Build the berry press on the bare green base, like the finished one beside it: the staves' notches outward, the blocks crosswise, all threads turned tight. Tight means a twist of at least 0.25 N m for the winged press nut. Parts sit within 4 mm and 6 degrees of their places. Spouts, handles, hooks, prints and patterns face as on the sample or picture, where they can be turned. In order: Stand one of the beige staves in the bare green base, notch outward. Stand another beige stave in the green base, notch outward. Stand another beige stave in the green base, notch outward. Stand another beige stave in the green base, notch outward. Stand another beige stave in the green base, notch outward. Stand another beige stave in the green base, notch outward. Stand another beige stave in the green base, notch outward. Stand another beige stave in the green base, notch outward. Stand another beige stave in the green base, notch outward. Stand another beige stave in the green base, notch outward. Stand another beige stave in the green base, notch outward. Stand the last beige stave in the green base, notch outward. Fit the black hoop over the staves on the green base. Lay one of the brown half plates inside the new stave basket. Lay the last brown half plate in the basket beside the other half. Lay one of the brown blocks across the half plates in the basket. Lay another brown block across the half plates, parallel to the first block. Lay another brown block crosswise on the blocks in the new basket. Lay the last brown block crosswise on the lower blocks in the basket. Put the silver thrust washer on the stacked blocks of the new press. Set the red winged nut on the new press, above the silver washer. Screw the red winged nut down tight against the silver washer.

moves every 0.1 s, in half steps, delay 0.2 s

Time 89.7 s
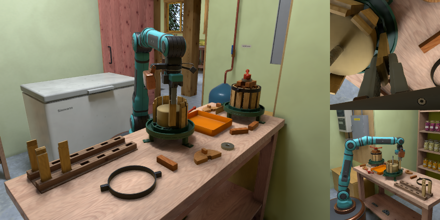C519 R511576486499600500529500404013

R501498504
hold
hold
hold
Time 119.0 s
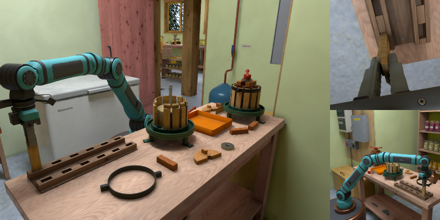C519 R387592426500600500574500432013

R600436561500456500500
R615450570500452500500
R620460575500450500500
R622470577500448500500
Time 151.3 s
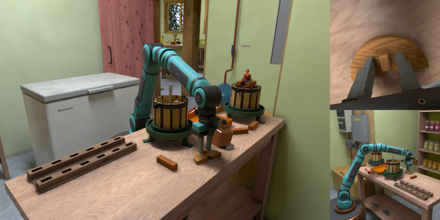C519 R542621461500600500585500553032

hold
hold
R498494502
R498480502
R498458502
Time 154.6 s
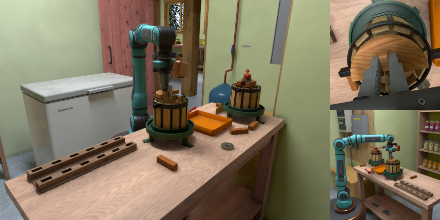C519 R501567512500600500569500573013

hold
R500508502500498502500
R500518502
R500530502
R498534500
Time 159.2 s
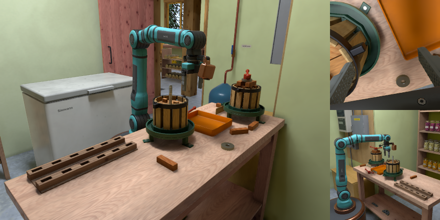C519 R538572527499600500583501556093

R622572484500522498500
R619574483500522498500
R617578481500522498500
R615580482500522498500
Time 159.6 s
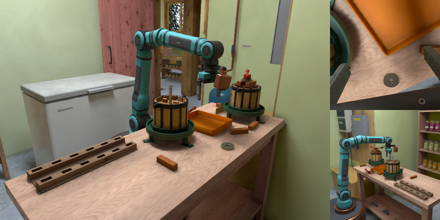C519 R560585524499600500590501544110

R611584483500520500500
R609586485500520500500
R608588488500520500500
R601586491500520498500
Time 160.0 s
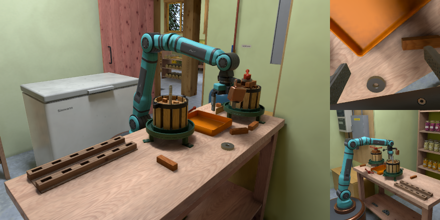C519 R579598521499600500594501533110

R587580496500518498500
R567564499
R548544501500508498500
R525524502
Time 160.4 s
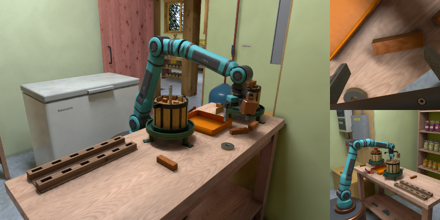C519 R594612520499600500597501523110

hold
hold
hold
R498514500
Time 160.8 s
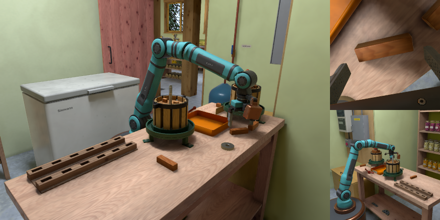C519 R598615520500600500598500521110

R500530500
R498542500
R498538502
R498526502
hold
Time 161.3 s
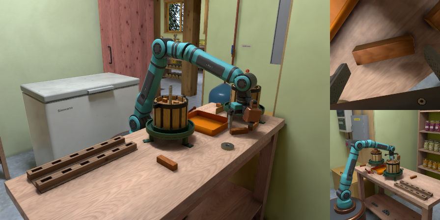C519 R598619520500600500598500521110

hold
R498498502498500500460
R498496502498500500460
R498496502500500500460
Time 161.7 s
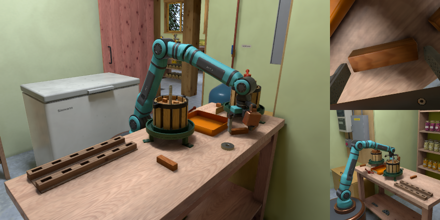C519 R598623520500600500598500521110

R498496500500500500490
R498494500500500500490
R498480500500500500490
R496460501
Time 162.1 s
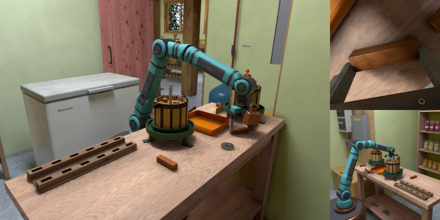C519 R598623520500600500598500521093

R482430500500508500500
R463406498500516500500
R437390496500526500500
R416386492500534500500
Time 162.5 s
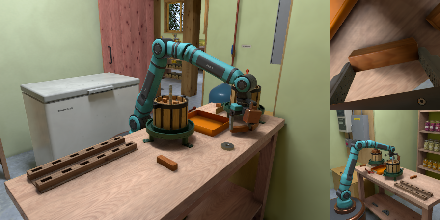C519 R597618519500600500598500521093

R402390492500538500500
R393396490500540500500
R387400491500540500500
R383404490500540500500
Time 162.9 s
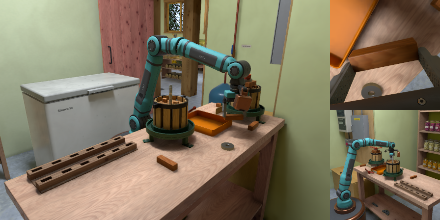C519 R584599518500600500600500501093

R380408488500540502500
R378414487500540502500
R374418488498540502500
R370422489498540500500
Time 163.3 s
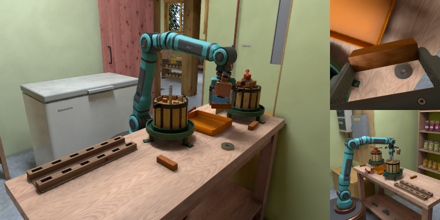C519 R565584516500600500598500479093

R368428487498540500500
R365436486500540500500
R361448485500540502500
R359462485500540502500
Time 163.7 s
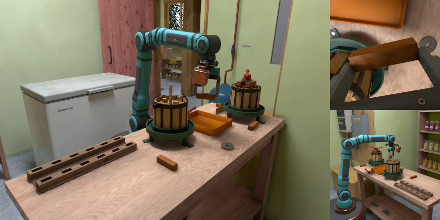C519 R545572514500600500590499457093

R363480486500538502500
R372498488500534502500
R399510488500524502500
R426516492
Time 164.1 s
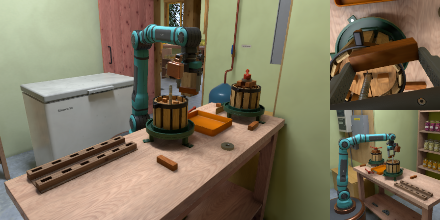C519 R525567511500600500580500440093

R458512495
R479506499498502500500
hold
hold
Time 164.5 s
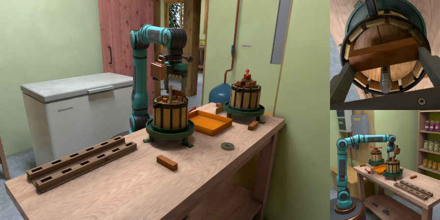C519 R511569509500600501573501432093

hold
R498506502
R498516502
R498526502
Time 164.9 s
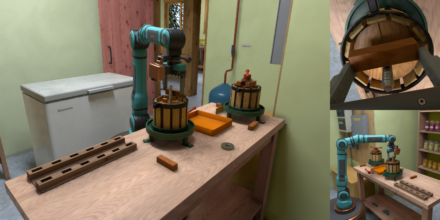C519 R511569509500600500573500432093

R498532502
R498534502
R498532502
R498526502
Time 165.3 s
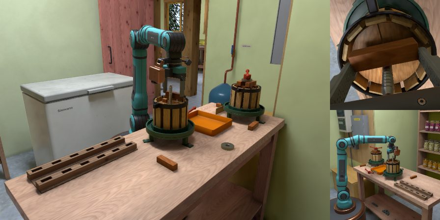C519 R511574509500600500573500432093

R498518502
R498510502
hold
R498500502
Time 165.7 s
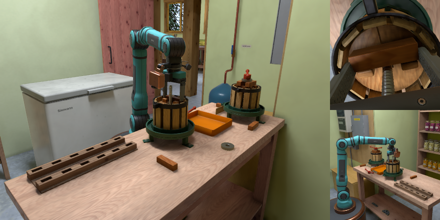C519 R511578509500600500573500432093

hold
hold
R498500502500500500510
R498500502500500500506
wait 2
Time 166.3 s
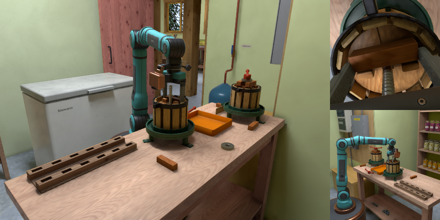C519 R511579509500600500573500432103

R498488502
R498472500
R492452494
R481440482
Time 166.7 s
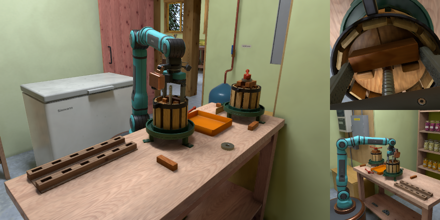C519 R511578509500600500573500432099

R462444459500502500500
R439458432
R421486407500504500511
R414514394
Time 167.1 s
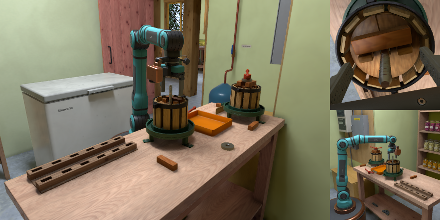C519 R506569504500600500573500431099

R420544391
R432568392500502500500
R453586394500504500500
R474598395
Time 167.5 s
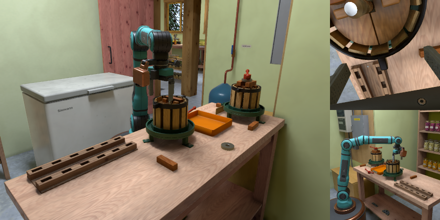C519 R495573489500600500572500430110

R497602398498504500500
R518602397
R535600400498504500500
R549596401
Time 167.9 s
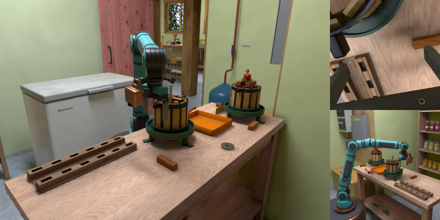C519 R491591469500600501570500429110

R554594406
R556590411498502500500
R547580428
R535564447
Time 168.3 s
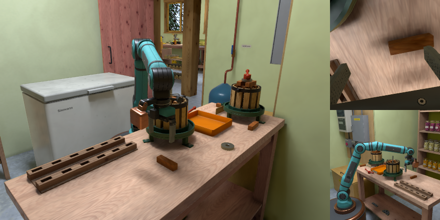C519 R499606453500600501569501428110

R520540469500502498500
R509518484
hold
hold
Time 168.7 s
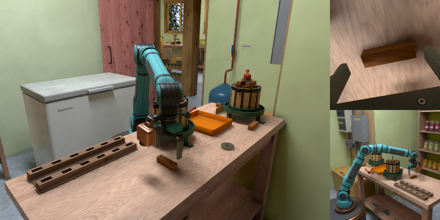C519 R504615446500600500569501427110

R498498502
hold
R498500502
R498506502
R498516502498498500500
R498526502
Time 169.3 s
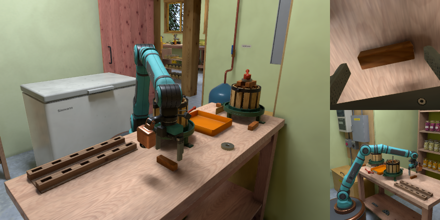C519 R504616446500600500568500427110

R498532502
R498530500500500500500
R498524500
R498514500
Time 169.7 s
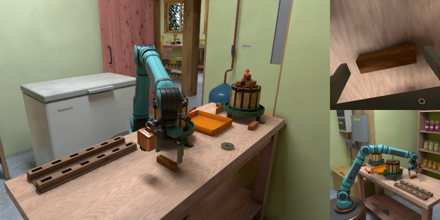C519 R504620446500600500569500428110

hold
R498500502
R498498502500500500460
R498496502500500500460
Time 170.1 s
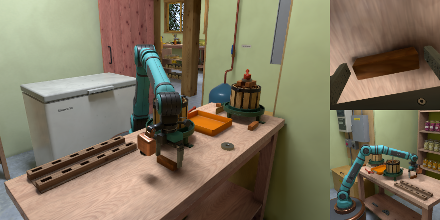C519 R504623446500600500569500428110

R498496502500500500460
R498496502500500500490
R498494502500500500490
R498480502500500500490
R499458504
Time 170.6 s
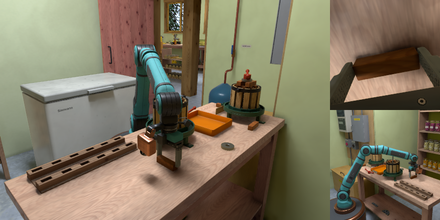C519 R504623446500600500569500428093

R497426515
R496398530500498500500
R495378548
R493370561500496500500
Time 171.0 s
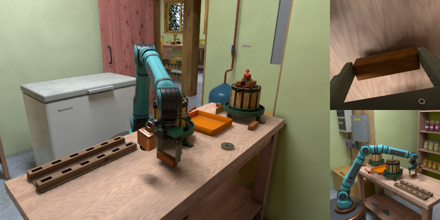C519 R504614448500600500569500428093

R494368571
R493368577500496500500
R494370583
R495372587500496500500
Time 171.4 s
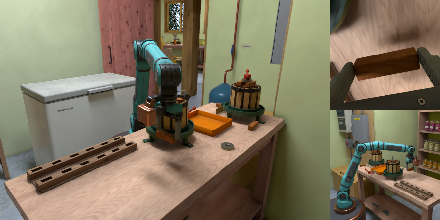C519 R504596456500600500570500429093

R497380595
R499392605500496500500
R501412621
R501434631
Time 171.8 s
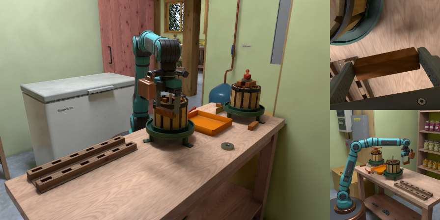C519 R503576470499600500571500430093

R502466635502498500500
R505492628502496500500
R503510604
R500516574
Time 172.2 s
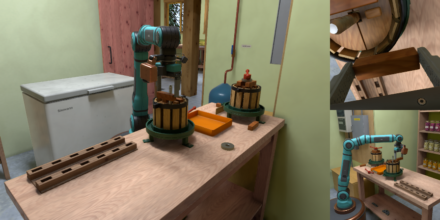C519 R504567493499600500573500431093

R500512543
hold
hold
hold
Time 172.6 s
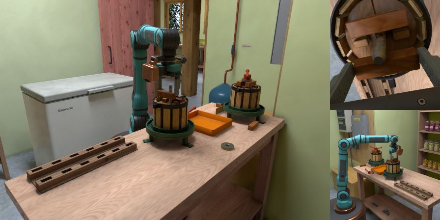C519 R504569502499600500573501432093

hold
R498506502
R498516502498500498500
R498526502
R498530502
R499532504
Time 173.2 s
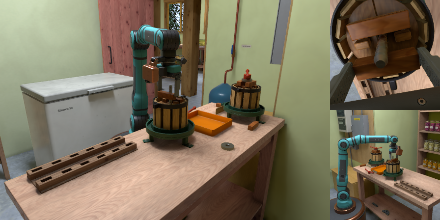C519 R504571503500600500573500432093

R498532502
R498526502
R498518502
R498510502
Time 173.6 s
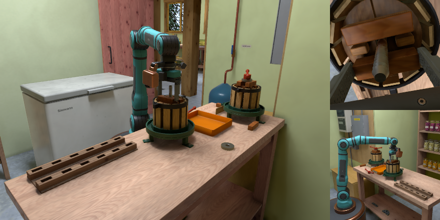C519 R504576503500600499573500432093

hold
hold
R498500502500500500510
R498500502500500500506
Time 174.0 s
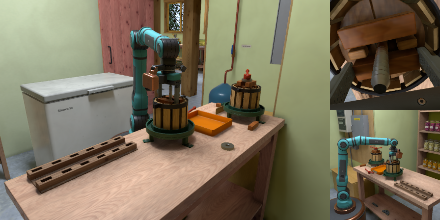C519 R504579503500600500573500432093

hold
hold
R498494500
R498478500
R500460502
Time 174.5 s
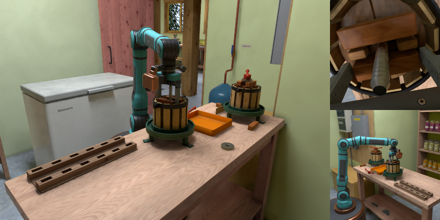C519 R504579503500600500573500432099

R514438509
R535426519
R567422534
R595426548
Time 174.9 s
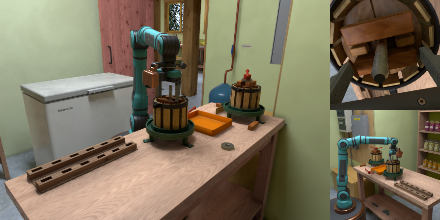C519 R505573503500600500573500432099

R616436558
R625446562
R630456565
R634462564500498498500
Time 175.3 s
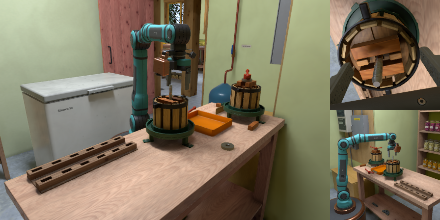C519 R520562510499600499573500432099

R634468566
R634470566
R634474566502498500500
R636476565
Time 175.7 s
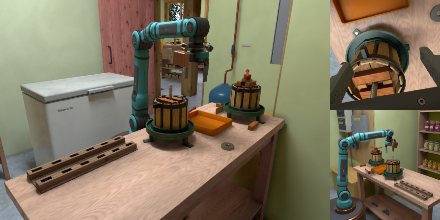C519 R542556520499600499574500432099

R636478567
R636478567502498498500
R636478567
R636478567
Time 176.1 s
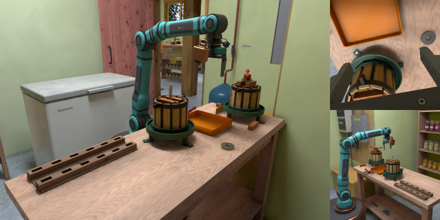C519 R564552530499600499574500433099

R636480565
R636480565500498498500
R636482565
R636482567
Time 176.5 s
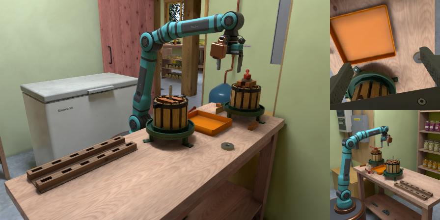C519 R583549539500600500575500433099

R636482567
R634482568502498500500
R634482568
R634484568
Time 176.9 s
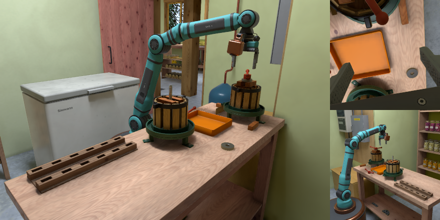C519 R608546551500600499575500434099

R636488567
R634492566
R629498563500498498500
R618504559
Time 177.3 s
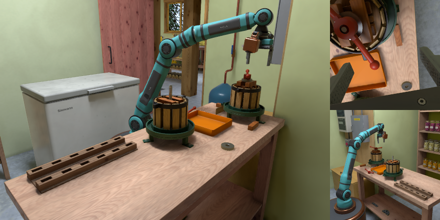C519 R628544560499600500576500435099

R593510548
R567514534
R537510520
hold
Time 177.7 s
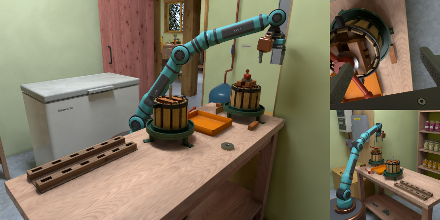C519 R649545570500600499576500435099

hold
hold
hold
B503498500
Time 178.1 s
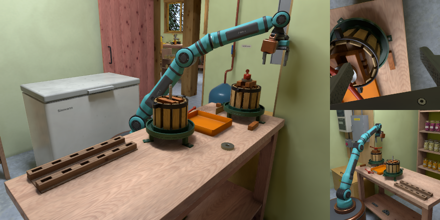C519 R653546572500600499576500435099

B510492500
B521482500
R494496499 B533473500
B542466500
B547462499
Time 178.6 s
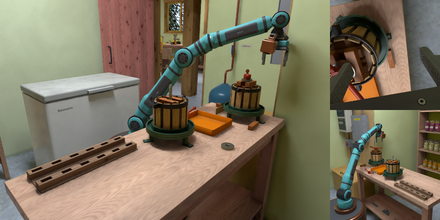C519 R648547567500600499576500435099

B549460499
B548460500
B544463500
B537469499
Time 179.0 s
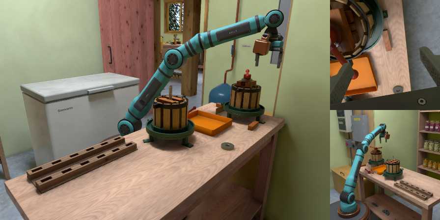C519 R631546548500600500576500435099

B528477499
B517486500
hold
hold
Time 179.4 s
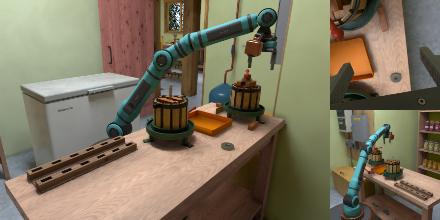C519 R618546534500600500576500435099

hold
hold
hold
hold
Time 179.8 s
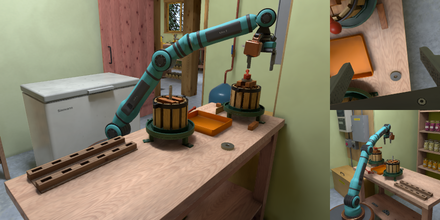C519 R618547534500600499576500435099

hold
R498512502500500500482
R497530503500500500465
R497562505
